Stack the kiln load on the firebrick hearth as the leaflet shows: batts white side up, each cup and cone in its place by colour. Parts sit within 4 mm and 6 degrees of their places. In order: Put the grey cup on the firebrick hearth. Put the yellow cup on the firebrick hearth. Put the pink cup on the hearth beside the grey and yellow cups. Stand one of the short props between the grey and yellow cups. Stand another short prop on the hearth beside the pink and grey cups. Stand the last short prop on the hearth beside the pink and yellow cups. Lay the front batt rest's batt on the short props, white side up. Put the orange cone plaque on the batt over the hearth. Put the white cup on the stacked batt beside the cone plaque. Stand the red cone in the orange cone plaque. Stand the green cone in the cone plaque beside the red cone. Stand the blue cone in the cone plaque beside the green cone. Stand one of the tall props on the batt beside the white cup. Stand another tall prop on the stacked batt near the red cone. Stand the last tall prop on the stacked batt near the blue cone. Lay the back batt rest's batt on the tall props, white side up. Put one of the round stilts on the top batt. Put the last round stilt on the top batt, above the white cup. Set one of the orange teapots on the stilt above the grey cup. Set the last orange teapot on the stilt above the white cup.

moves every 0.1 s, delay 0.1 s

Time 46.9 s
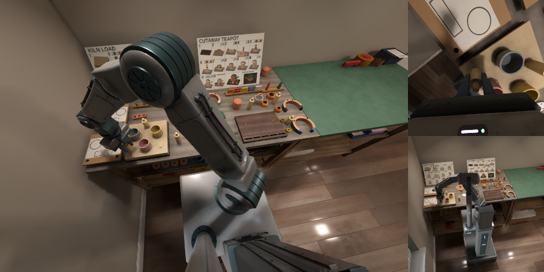C559 R416643325501600501533499595025e486535308

R501506501
R501506501
R501505500
R500505500
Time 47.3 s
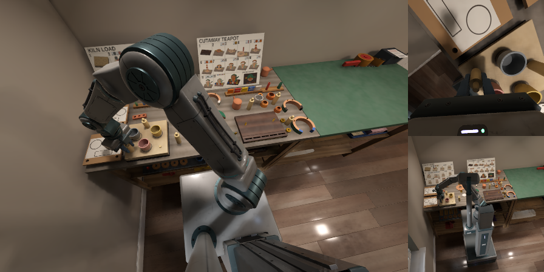C559 R416645326500600501533499595025e485536308

R500506500
hold
R500500500
hold
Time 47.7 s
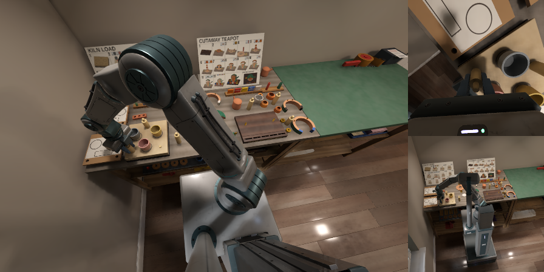C559 R416647326501600501533499595025e484536309

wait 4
R501500500500500500510
hold
hold
hold
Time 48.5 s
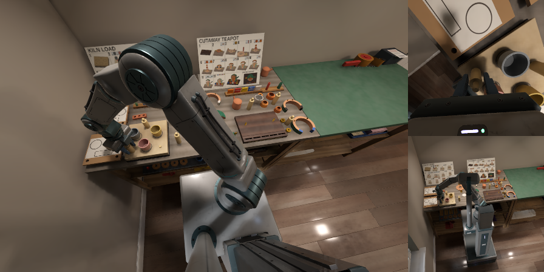C559 R416647326501600501533499595035e484536309

R500491500
R500482500
R500474500
R500469500
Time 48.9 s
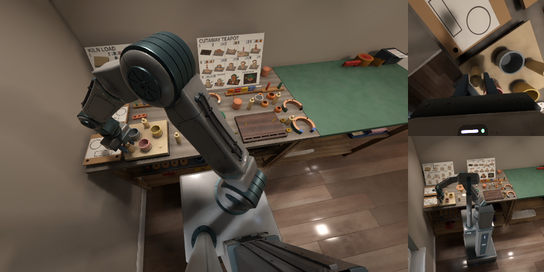C559 R416642326501600501533499595035e486535308

R504459500
R512452502500500500506
R531462507
R549479512500500500510
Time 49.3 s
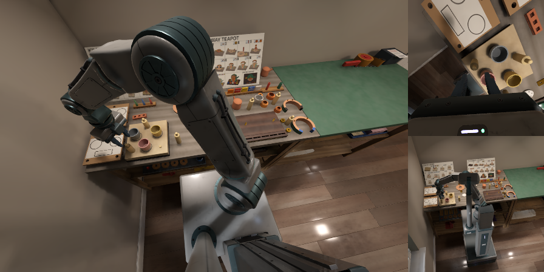C559 R420624326500600501533499595041e494529304

R561493514
R563500514
R563504515
R563505515
